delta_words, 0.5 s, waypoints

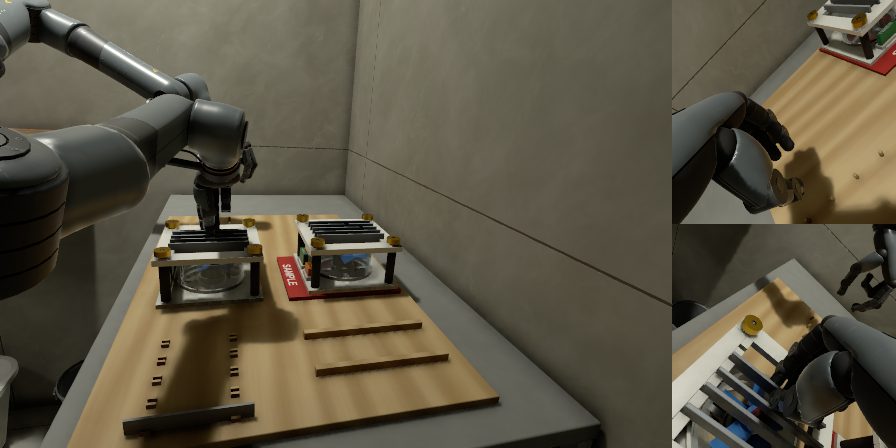R -215 241 672, -1 100 6, -34 -6 94, 0, tips 17 37 123, 24 55 124, 6 53 125, -14 42 56. L -241 201 955, 0 100 0, -100 0 -8, 30, tips 17 -23 123, 26 -70 125, 6 -70 125, -13 -40 67. Base. Camera 1171, 2 31 95, 100 -7 0

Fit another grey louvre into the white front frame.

R up 5 away 2 tipaway 0 open 11t500495500i500505500m500505500r500500501 L right 0 close 1t500500500i500500500m500500500r500500500 B500500500
